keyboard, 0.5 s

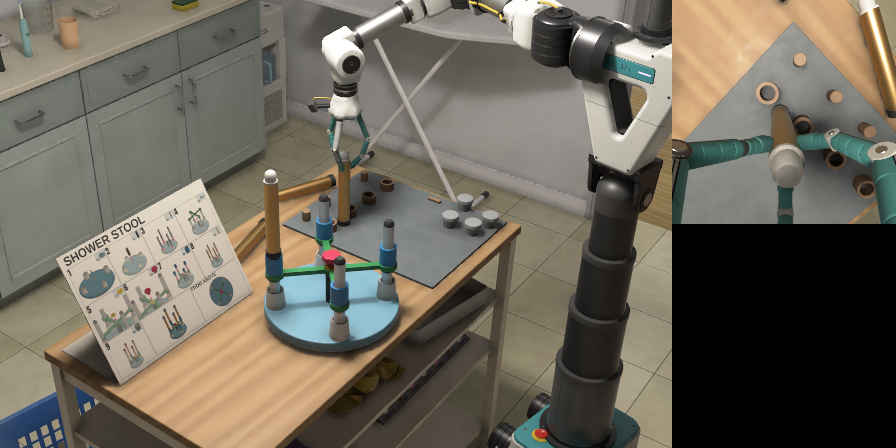R 25 1201 2169, 0 100 -1, 38 1 92, 24, tips 0 -17 197, 17 10 198, -15 10 198. Base. Camera 1383, 0 54 84, 100 0 0

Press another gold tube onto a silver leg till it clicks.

> r60 s5 z28
